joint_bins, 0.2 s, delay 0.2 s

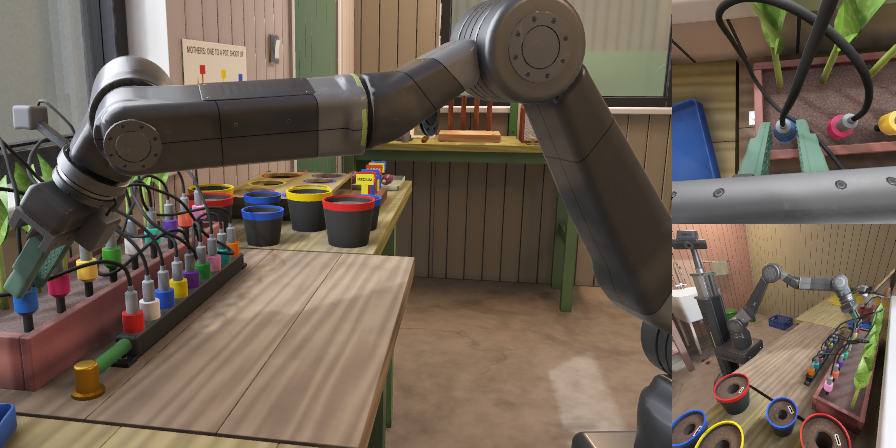R joints -12 47 47 -18 55 31, 825 48 108, 58 -13 -81, -21 -98 0, 24. Torso joints 227. Base. Camera 522 716 314, -2 -98 -22, -100 2 0

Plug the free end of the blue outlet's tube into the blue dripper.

125 115 136 126 131 130 55 128 128 128 128
